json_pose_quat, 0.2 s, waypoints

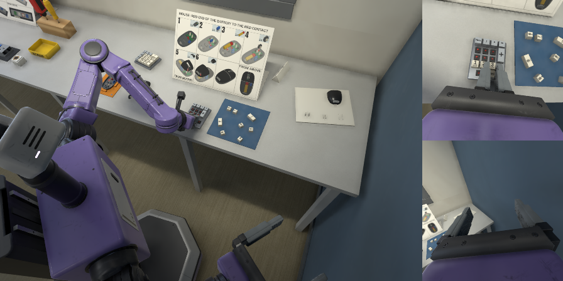R 410 -366 442, 100 3 -7, 3 -100 6, 94. L 470 251 43, 56 36 -74, 54 -84 0, 15. Camera 281 -379 915, 19 49 -85, 88 -47 -6
{"right": {"position": [0.410, -0.366, 0.442], "rotation": [0.010, 0.731, 0.032, 0.682], "gripper": 0.094}, "left": {"position": [0.470, 0.251, 0.043], "rotation": [0.099, -0.896, -0.262, -0.344], "gripper": 0.015}}

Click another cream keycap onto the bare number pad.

{"right": {"position": [0.411, -0.366, 0.442], "rotation": [0.011, 0.731, 0.031, 0.682]}, "left": {"position": [0.470, 0.251, 0.034], "rotation": [0.098, -0.897, -0.262, -0.343], "gripper": 0.009}}
